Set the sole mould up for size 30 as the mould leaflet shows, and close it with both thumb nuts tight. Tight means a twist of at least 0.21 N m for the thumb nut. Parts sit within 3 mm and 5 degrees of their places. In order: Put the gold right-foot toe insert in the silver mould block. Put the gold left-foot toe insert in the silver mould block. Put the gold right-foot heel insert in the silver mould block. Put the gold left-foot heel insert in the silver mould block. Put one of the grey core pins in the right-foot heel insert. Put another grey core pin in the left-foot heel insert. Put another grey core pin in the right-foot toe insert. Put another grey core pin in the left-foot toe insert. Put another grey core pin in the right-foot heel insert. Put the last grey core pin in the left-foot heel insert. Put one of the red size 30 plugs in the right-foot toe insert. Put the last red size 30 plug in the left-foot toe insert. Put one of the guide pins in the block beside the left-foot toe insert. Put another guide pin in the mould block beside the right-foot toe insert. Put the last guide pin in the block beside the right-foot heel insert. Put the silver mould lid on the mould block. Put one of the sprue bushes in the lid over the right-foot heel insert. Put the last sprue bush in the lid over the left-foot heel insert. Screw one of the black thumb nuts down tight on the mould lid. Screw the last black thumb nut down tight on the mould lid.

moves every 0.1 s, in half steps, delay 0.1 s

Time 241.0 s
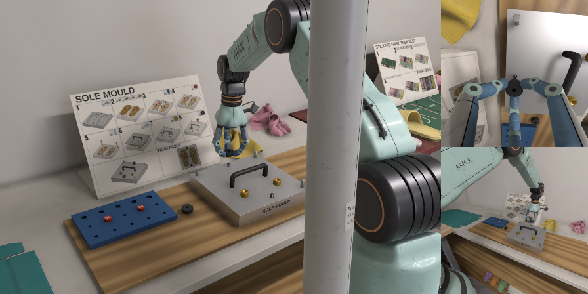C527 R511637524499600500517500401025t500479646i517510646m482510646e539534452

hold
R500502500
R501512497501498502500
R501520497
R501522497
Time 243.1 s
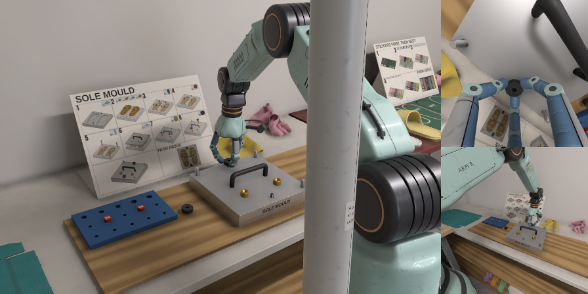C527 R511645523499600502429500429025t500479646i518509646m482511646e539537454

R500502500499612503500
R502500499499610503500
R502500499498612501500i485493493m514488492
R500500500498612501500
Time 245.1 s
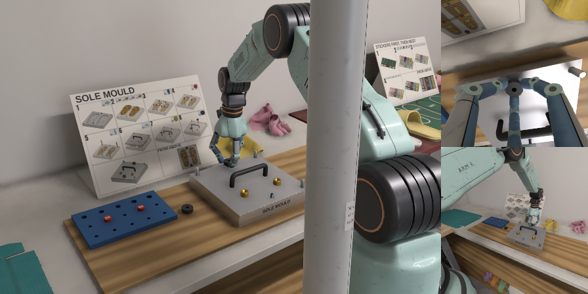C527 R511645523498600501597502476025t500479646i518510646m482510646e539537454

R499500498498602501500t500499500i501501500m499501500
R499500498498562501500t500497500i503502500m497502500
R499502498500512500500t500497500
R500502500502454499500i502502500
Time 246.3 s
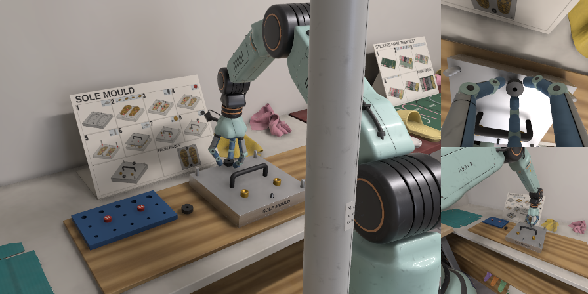C527 R511645523499600502590500543036t500473647i522513646m477513647e539537454

R501500502502390499500
R500500500502390499500
R500500500501390497500
R500500500501390497500
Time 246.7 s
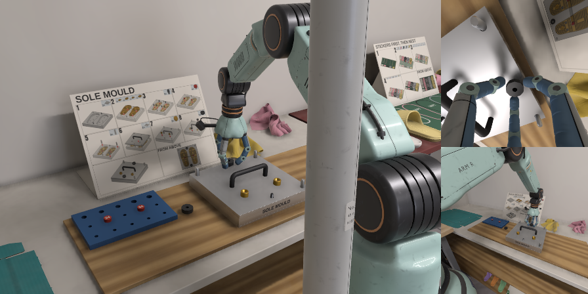C527 R511645523498600501529499596037t500473647i522513646m477513647e539537454

R500500500502390499500
R500500500502390499500
R500500500502390499500
R500500500501388497500
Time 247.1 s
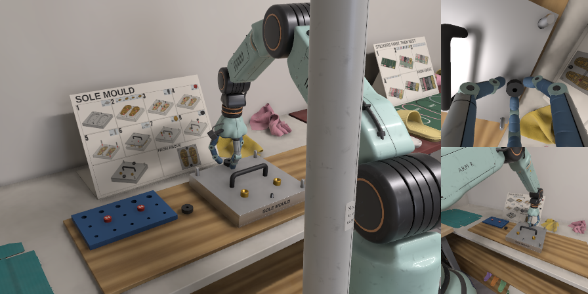C527 R511645523498600502450498587037t500473647i522513646m477513647e539537454

R500500500501388497500
R500500500502390499500
R500500500502390499500
R500500500501392497500
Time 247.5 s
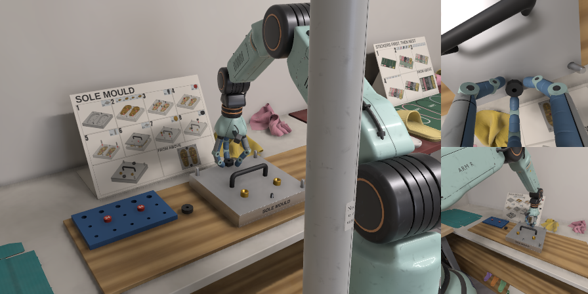C527 R511645523498600502402498521037t500473647i522513646m477513647e539537454

R500500500501392497500
R500500500502390499500
R500500500502390499500
R500500500501390497500
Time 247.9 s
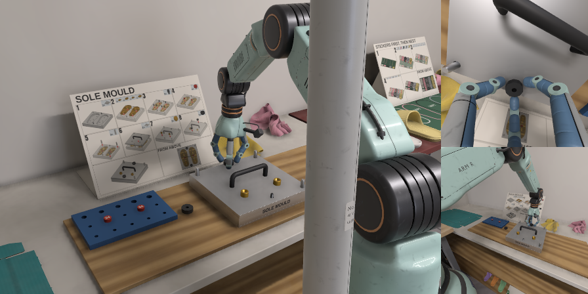C527 R511645523498600502418500442037t500473647i522513646m477513647e539537454

R500500500501392497500t500506500i496498500m504498500
R500500500502390499500
R500500500502396499500t500506500m504498500
R500500500500434500500t500501500i496498500m504498500
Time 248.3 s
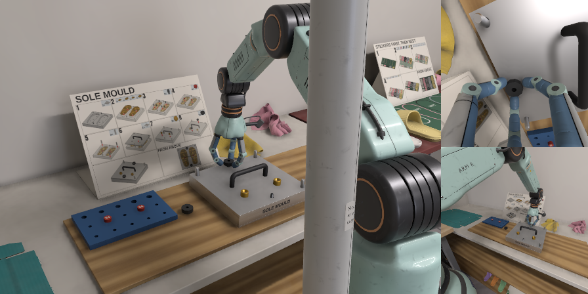C527 R511645523499600502486501401031t500477647i520512646m479512647e539537454

R499500498500478500500i496498500m501500500
Rt500503499i499499500m502499499
Rt500509497i494496497m508496497
R500500500500508500500t500514494i488493493m514492493
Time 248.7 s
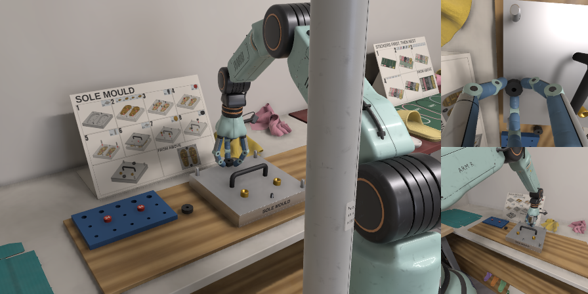C527 R511645523498600502515502401028t500477648i518511647m480511647e539537454

R500500500498546501500t500516493i484491491m517490491
R499500498498588501500
R499500498498608501500m515489492
R500500500498612501500m514489492
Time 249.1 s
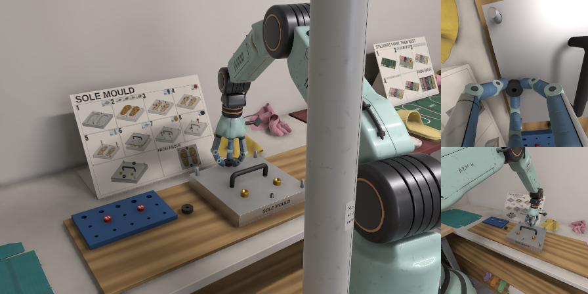C527 R511645523499600501482501402025t500479647i517509646m483512646e539537454

R500500500498612501500i485493492
R500500500498612501500
R500498500498610501500
R500498500498610501500
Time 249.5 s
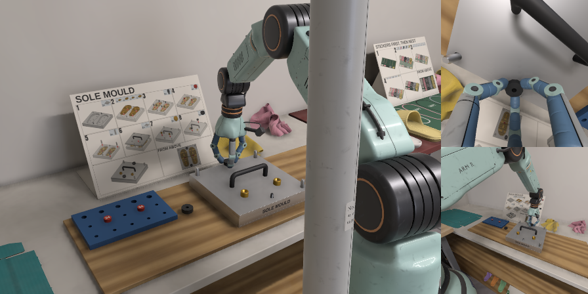C527 R511645523499600501415500447025t500479647i517510646m482512646e539537454

R500500500499610503500m514488492
R500498500499614503500
R500498500498612501500
R500500500498610501500
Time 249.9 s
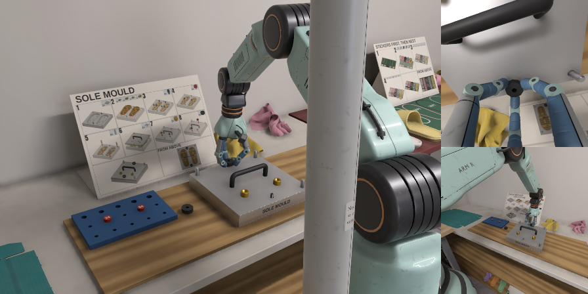C527 R511645523498600501404498527025t500479647i517510646m482512646e539537454

R502498499498610501500
R502498499499610503500m514487491
R502498499499612503500
R502498499498612501500
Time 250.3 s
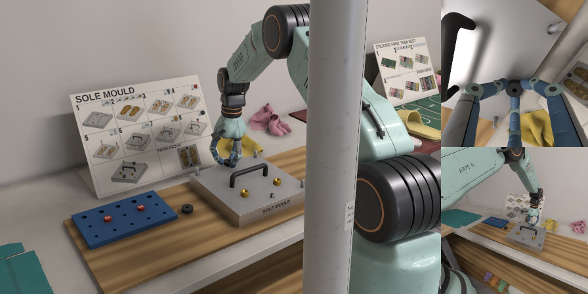C527 R511645523499600501455498589025t500480647i517511646m482512646e539537454

R502498499498610501500
R502498499498612501500
R502498499498612501500
R502498499500610500500
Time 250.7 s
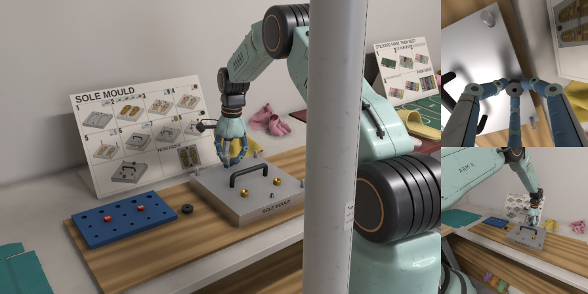C527 R511645523499600501536500593025t500480647i518510646m482512646e539537454

R501498497501612502500
R501498497499612503500i484492492m513486492
R501498497498612501500
R501498497498612501500
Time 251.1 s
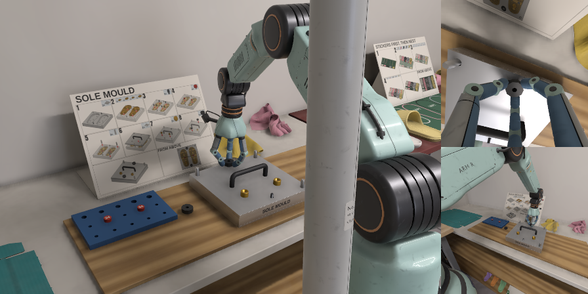C527 R511645523498600501593501536025t500479647i518510646m482511646e539537454

R501498497498612501500
R501498497498610501500t500511495i488494494m510490494
R499498498498610501500t500504498i496498498m504497498
R499498498500604500500t500499500i501501500m499501500
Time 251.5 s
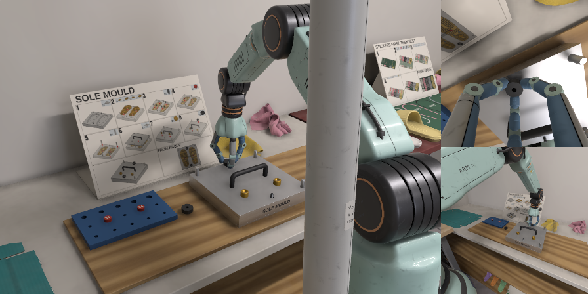C527 R511645523498600501590502456025t500479647i518510646m482511646e539537454

R499498498500564500500t500497500i503502500m497502500
R499500498500510500500t500496500i504503500m496502500
R500502500500454500500
R500502500502412499500i501501500
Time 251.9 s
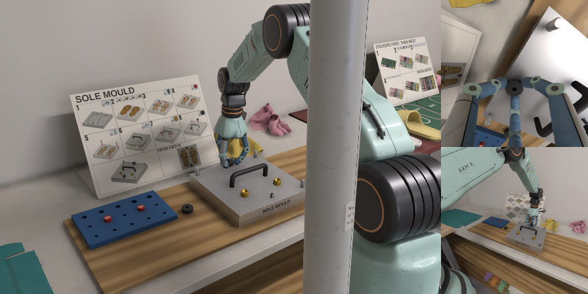C527 R511645523499600501560502420032t500476647i521511646m480513646e539537454

R500500500502392499500i501501500m499500500
R500498500502388499500
R500500500501388497500
R500500500501390497500m499500500
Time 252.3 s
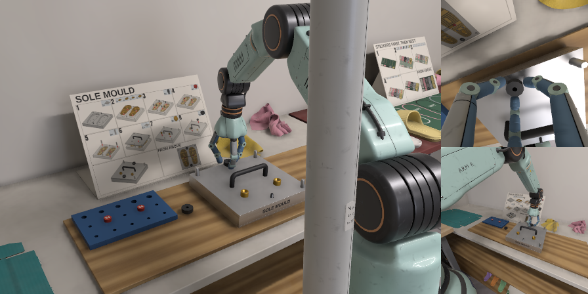C527 R511645523498600502598502481036t500474647i522513646m478514646e539537454

R500500500502392499500
R500500500500388500500
R500500500500388500500
R500500500502390499500
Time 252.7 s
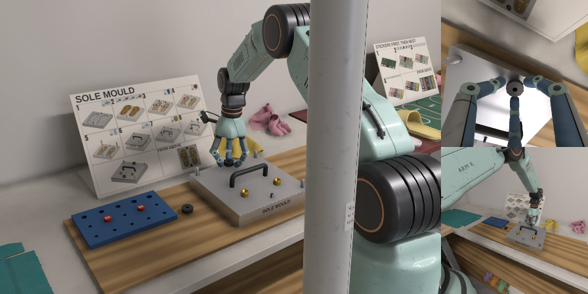C527 R511645523499600501580500560037t500474647i523513646m477514646e539537454

R500500500502390499500
R500500500501388497500
R500500500501390497500
R500500500502390499500
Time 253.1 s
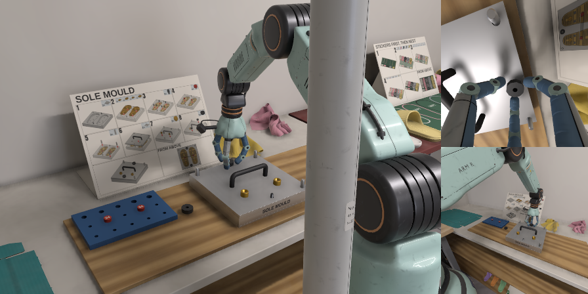C527 R511645523499600501510499599037t500474647i523513646m477514646e539537454

R500500500502388499500
R500500500502388499500
R500500500501388497500
R500500500501388497500
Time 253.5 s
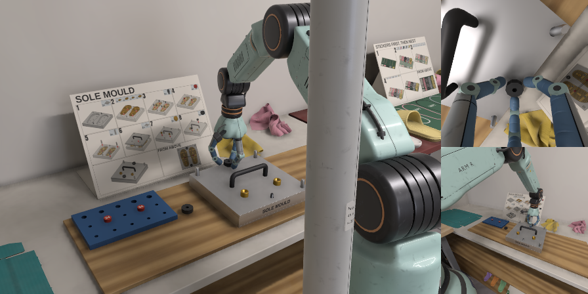C527 R511645523498600502434498575037t500474647i523513646m477514646e539537454

R500500500499390498500
R500500500500390500500
R500500500502390499500
R500500500502390499500
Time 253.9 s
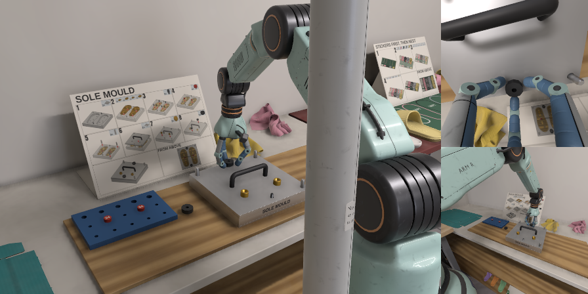C527 R511645523498600501400498501037t500474647i523513646m477514646e539537454

R500500500502392499500
R501500502502390499500
R500500500502390499500
R500500500502390499500t500506499i497498500m504498500
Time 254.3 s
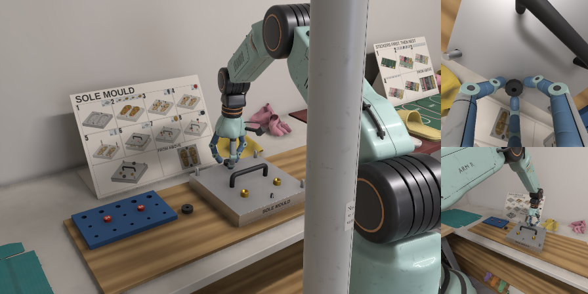C527 R511645523498600501431500427037t500474647i523513646m477514646e539537454

R500500500502388499500
R500500500502396499500t500506499i497498500m504498500
R500500500502436499500t500499500i496498500m504497500
Rt500499500m504497500
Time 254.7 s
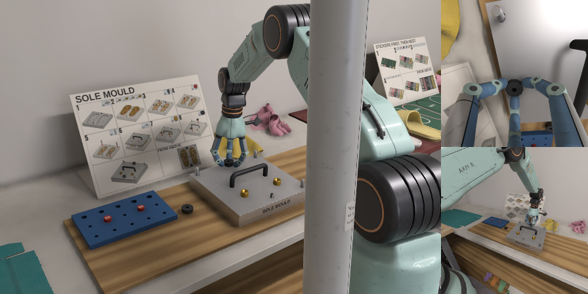C527 R511645523498600501506501400030t500478647i520512646m480512647e539537454

R499500498i496498500m499500500
Rt500505498i497498498m504498498
R500502500500508500500t500510496i491495495m510495495
R500500500500546500500t500511496i489494495m512493495
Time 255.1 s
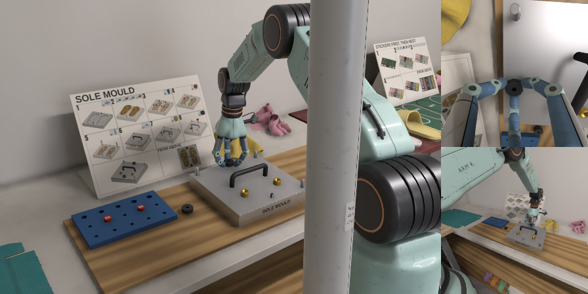C527 R511645523498600501515502401029t500477647i519510647m481511647e539537454

R500500500498588501500
R500500500498606501500i489494495m511492495
R500500500498610501500t500511496i487494494m512491494
R500500500498610501500t500512495i485493493m514490492
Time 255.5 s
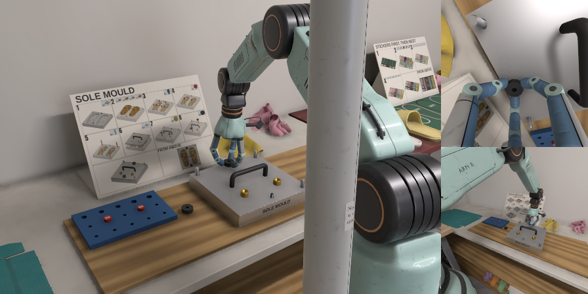C527 R511645523499600501462501407026t500479646i518510646m482511646e539537454

R500500500498614501500t500513495i485493492m515489492
R500500500498614501500
R500500500499612503500
R500498500499610503500
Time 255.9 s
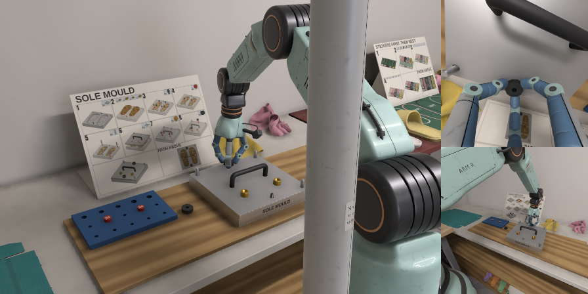C527 R511645523499600501406499466025t500479646i518510646m482511646e539537454

R500498500498610501500
R500500500498612501500
R500500500498612501500
R500498500499612503500
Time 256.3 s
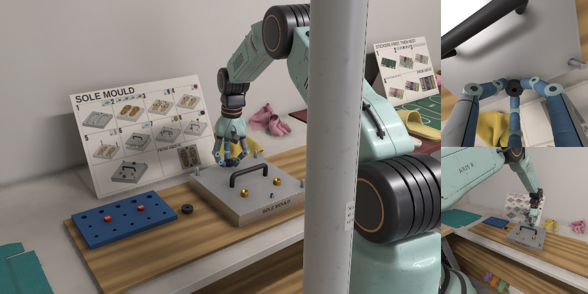C527 R511645523499600501411498546025t500479646i518510646m482511646e539537454

R500498500499610503500
R500498500499610503500
R500500500498612501500
R500498500498612501500i485492492m514488491
